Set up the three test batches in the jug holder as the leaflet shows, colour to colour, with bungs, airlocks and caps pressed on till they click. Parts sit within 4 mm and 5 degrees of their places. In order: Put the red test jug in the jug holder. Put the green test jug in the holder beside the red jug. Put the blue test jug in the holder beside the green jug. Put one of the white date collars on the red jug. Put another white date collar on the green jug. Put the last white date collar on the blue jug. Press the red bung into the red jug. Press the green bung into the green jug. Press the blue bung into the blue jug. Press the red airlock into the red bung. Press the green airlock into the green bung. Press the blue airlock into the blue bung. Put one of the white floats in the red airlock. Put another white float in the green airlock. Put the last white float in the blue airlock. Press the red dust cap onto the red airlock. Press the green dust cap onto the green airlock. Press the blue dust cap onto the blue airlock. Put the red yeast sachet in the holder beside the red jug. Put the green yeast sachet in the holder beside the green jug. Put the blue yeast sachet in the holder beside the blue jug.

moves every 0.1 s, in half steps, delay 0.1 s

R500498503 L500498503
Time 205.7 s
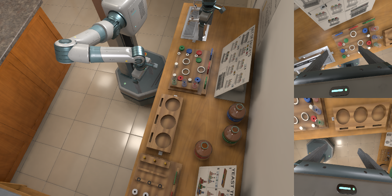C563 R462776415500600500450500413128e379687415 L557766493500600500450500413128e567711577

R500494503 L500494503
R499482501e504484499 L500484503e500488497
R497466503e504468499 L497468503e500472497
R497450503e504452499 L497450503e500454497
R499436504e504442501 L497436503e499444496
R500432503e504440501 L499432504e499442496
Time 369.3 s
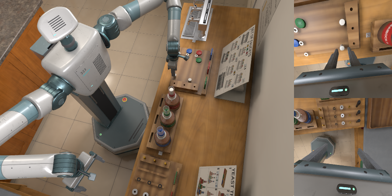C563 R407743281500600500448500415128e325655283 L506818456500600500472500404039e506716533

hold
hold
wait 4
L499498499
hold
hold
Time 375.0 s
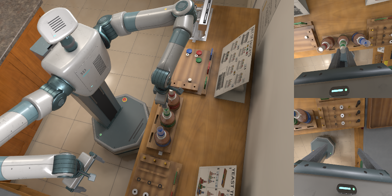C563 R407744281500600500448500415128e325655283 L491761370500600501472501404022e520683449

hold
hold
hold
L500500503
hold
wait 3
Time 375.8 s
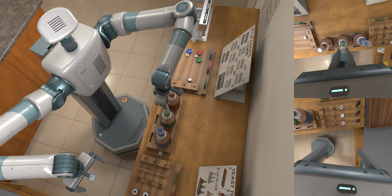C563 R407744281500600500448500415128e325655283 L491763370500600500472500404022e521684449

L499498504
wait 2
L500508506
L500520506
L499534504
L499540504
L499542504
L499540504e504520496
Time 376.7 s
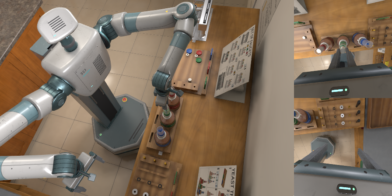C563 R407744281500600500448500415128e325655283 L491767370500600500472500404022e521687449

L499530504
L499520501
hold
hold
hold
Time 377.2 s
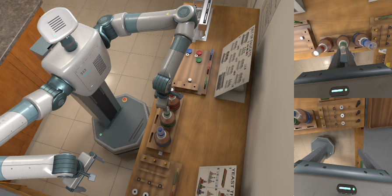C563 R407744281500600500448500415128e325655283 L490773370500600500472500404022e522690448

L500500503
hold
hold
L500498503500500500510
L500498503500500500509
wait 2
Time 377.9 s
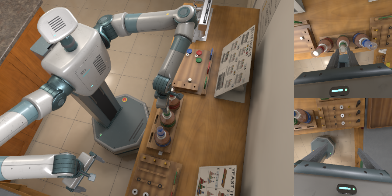C563 R407744281500600500448500415128e325655283 L491774370500600500472500404031e522690448

L499494504
L499484504
L506474508499500499508
L516464518
L537470537
L558484558
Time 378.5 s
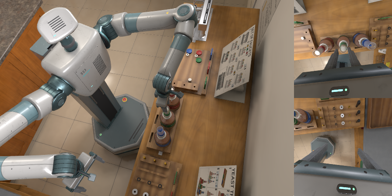C563 R407744281500600500448500415128e325655283 L491771371500600500472500404039e522688449

L577508576
L585530590e516528606
L587548600e513536612
L583560604e509540613
L573566606500500500500e503542607
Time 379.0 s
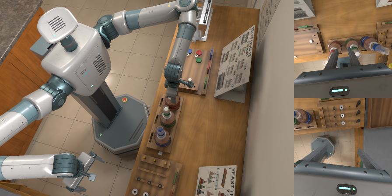C563 R407744281500600500448500415128e325655283 L505773385500600500472500404039e524691467

L563572610
L554576613
L549578616
L545578620
L539576623
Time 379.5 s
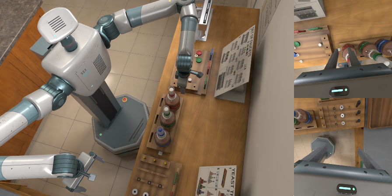C563 R407744281500600500448500415128e324655283 L518787406500600500472499404039e524700489

L536576623e472538605
L536574623
L535578619
L535582613
L532584596
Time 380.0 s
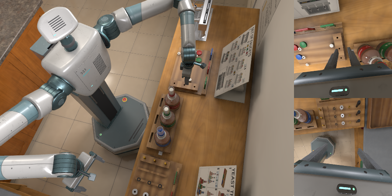C563 R407743281500600500448500415128e325655283 L526802430500600500472500404039e518709511

L526582573
L519570549
L509556528
L504536513
L500520506
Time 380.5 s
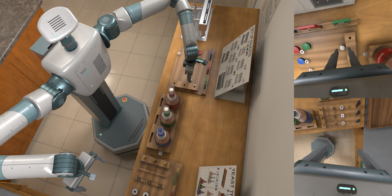C563 R407743281500600500448500415128e325655283 L531818444500600500472500404039e514716520

hold
hold
hold
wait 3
L499498499
hold
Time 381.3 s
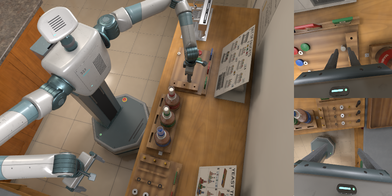C563 R407743281500600500448500415128e325655283 L531821445500600500472500404039e514717520

L499498499
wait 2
L497506500
L497516500
L497526500e507508484
L499530501
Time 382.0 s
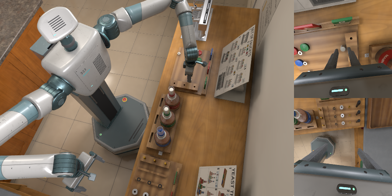C563 R407743281500600500448500415128e325655283 L531821444500600500472500404039e514717519

L499524501
L499516501
hold
L499504501
hold
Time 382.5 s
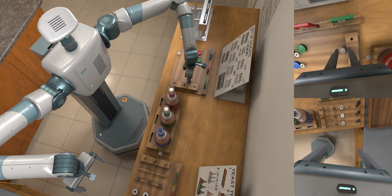C563 R407743281500600500448500415128e325655283 L531826444500600500472500404039e515718518

L499500501500500500461
hold
hold
hold
L499496501
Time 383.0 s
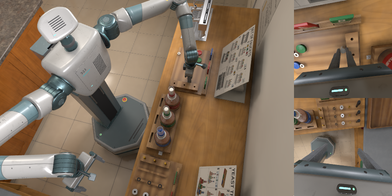C563 R407743281500600500448500415128e325655283 L531826444500600500472500404022e515719518

L499484501
L499470499
L496448496
L493430487
L484410470
Re506498500 L476398451e514456474
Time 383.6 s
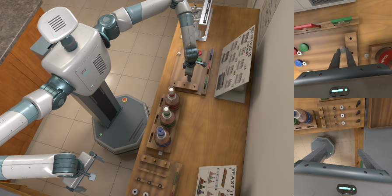C563 R407743281500600500448500415128e325655283 L531820443500600500472500404022e515716519

L466392427
L460396410
L453402397
L450408391
L450412389e530452395
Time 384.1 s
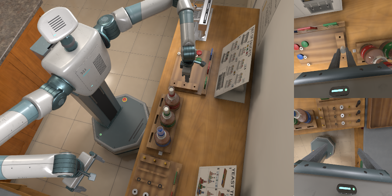C563 R407744281500600500448500415128e325655283 L525800429500600500472500404022e519708510

L450414386
L451416384
L451416384
L451414384
L448416384e505448378
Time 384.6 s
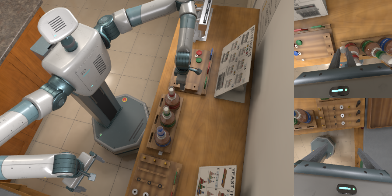C563 R407744281500600500448500415128e325655283 L516783406500600500472500404022e524698489

L446418384e498444377
L443422384
L440428382
L437434382
L434440379
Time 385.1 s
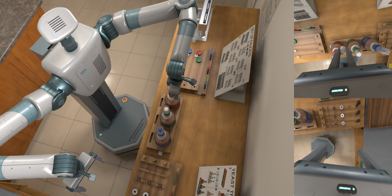C563 R407744281500600500448500415128e325655283 L506768383500600500472500404022e524688465

L430448377e465464367
L426460376
L424470377
L427482383
L433492394
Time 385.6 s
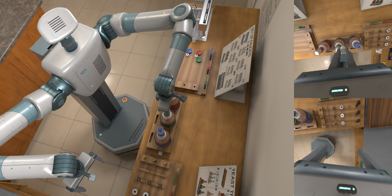C563 R407744281500600500448500415128e325655283 L492758358500600501472501404022e517682438

L444506414
L457518438
L474524463
L486526483
L496522496
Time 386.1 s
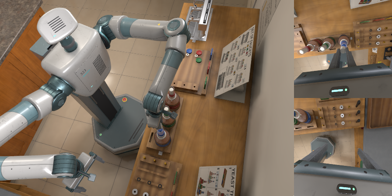C563 R407744281500600500448500415128e325655283 L482760341500600500472500404022e510683421

L499516501
hold
L497504503
hold
hold
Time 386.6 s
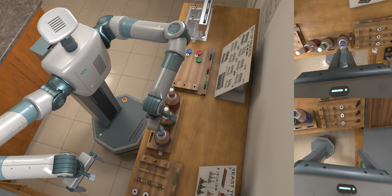C563 R407744281500600500448500415128e325655283 L481763340500600500472500404022e510685420

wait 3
L500498506
hold
L500498506
hold
hold
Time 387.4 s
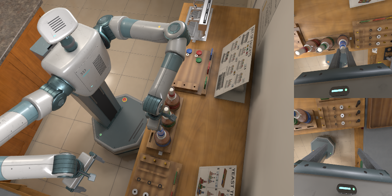C563 R407744281500600500448500415128e325655283 L481763340500600500472500404022e510685420

L500508503
L500520503
L499534504e500516492
L499542504
L500542503
L500538503
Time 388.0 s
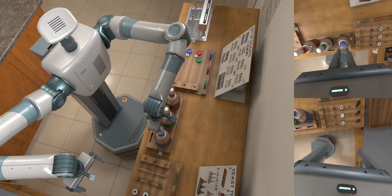C563 R407744281500600500448500415128e325655283 L481768340500600500472500404022e510687420

L500530503
L499520504
hold
hold
L500500503
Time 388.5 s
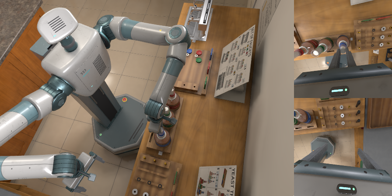C563 R407744281500600500448500415128e325655283 L481774340500600500472500404022e511691419

hold
hold
L500498503500500500510
L500498503500500500509
hold
hold
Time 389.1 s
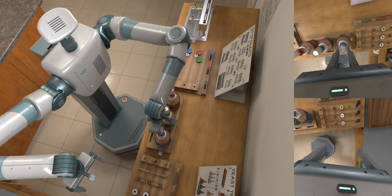C563 R407744281500600500448500415128e325655283 L482774340500600500472500404031e511691419

L497492503
L497484503
L503472511500500500527
L510462527500498500500
L524460552500496500500
L537464579500494500500
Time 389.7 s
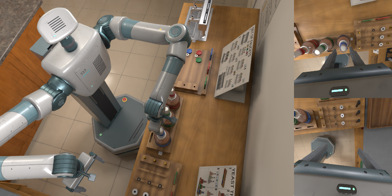C563 R407744281500600500448500415128e325655283 L482771341500600500472500404058e511689420

L550472606500490500500
L560480624500488500500e542484620
L563490635500488500500e540488633
L564498640501486501500e536496640
L563504641501486501500e531504643
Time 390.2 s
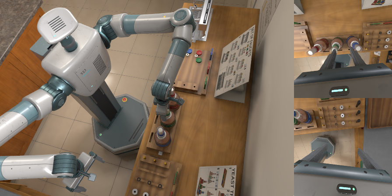C563 R407744281500600500448500415128e325655283 L492766361500600499478500402058e519685441

L565510642501484501500
L565518642500484500500
L563522641501484499500
L562528640503482500500e502526643
L562534640503482500500e494526640
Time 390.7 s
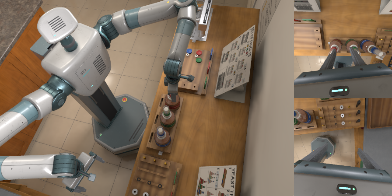C563 R407744281500600500448500415128e324655283 L505768388500600499488499401058e524687471

L560538638501482501500
L559542637500482500500
L559546637500482500500
L556550637501482499500
L556554637501480499500e461540622
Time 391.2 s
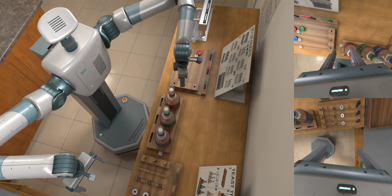C563 R407744281500600500448500415128e324655283 L517776415500600499501499400058e521694500

L555556635501480499500e455538616
L553558634500480500500e451540609
L553560634501482499500e448540604
L552560633501482499500e445540598
L552560633501482499500e445536587
